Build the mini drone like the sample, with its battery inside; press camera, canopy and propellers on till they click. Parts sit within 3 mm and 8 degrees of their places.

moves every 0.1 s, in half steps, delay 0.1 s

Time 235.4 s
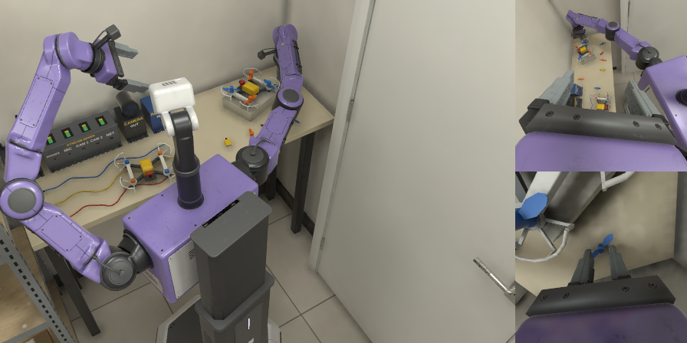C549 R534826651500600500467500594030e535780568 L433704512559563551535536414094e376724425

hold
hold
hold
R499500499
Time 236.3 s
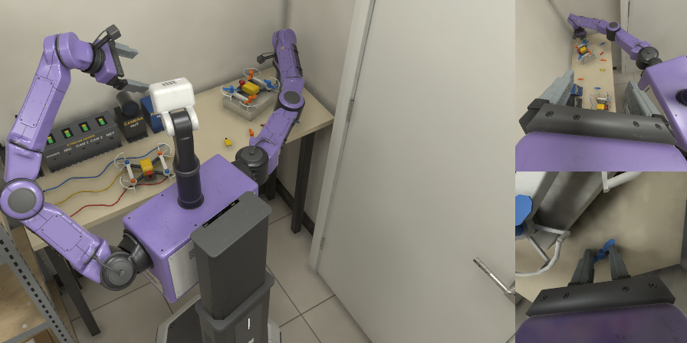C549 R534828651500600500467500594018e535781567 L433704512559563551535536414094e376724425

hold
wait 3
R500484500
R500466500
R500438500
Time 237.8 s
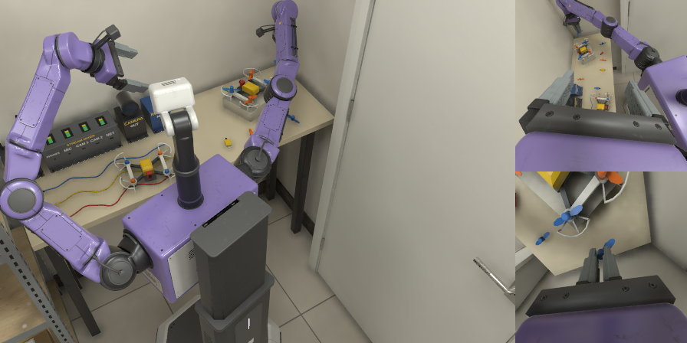C549 R531794648500600501468499595013e532767567 L433704512559563551535536414094e376724425

R438488421499514501500
R423500405497518500500
R410510390497520500500
R406512383497520500500
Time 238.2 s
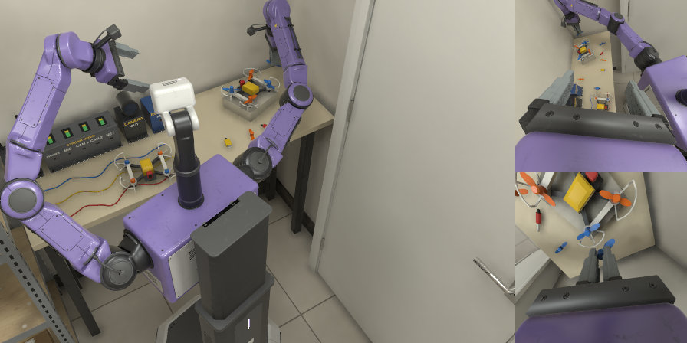C549 R521791636501600501476499597013e545773562 L433704512559563551535536414094e376724425

R404516382499520501500
R406518383499520501500
R406520383497522503500
R406520383496522501500
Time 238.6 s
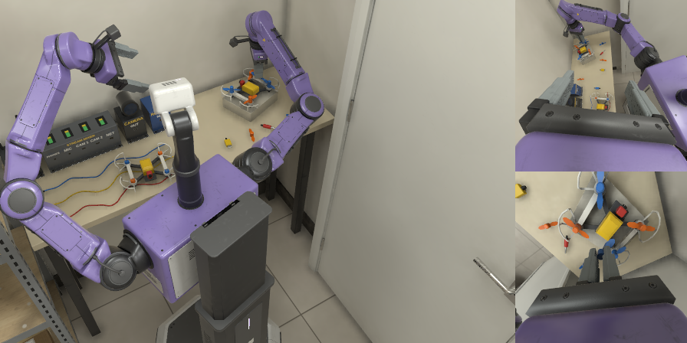C549 R506793618501600502487498599013e551778558 L433704512559563551535536414094e376724425

R407522382497522500500
R406522383497520500500
R407524382499520501500
R406524383499522501500
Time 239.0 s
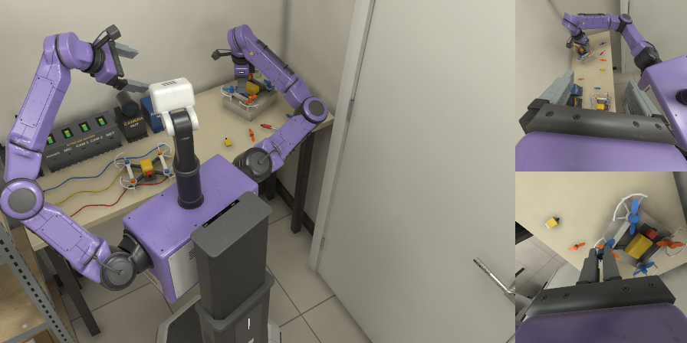C549 R492796600501600501499499600013e552779557 L433704512559563551535536414094e376724425

R408526383499522501500
R407526384499522501500
R407528384499520501500
R406528383499520501500
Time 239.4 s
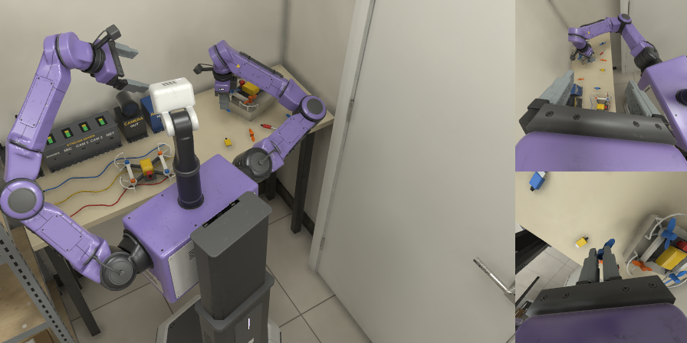C549 R477800582501600501510499599013e550777559 L433704512559563551535536414094e376724425

R407530382499520501500
R407532382499522501500
R408534383497522503500
R410536385496522501500
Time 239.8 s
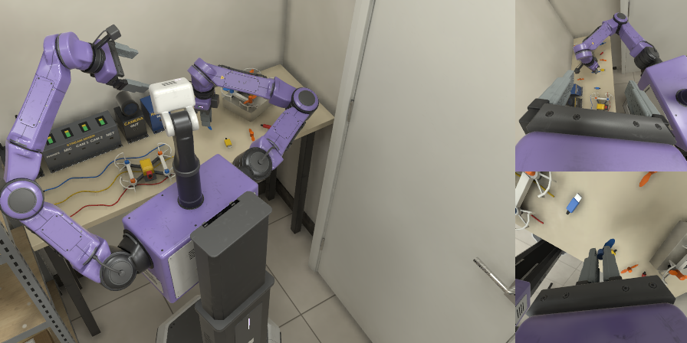C549 R462804565501600502521498598013e541771564 L433704512559563551535536414094e376724425

R413536388496520501500
R415536393497518500500
R426534405499516501500
R437530420499514501500
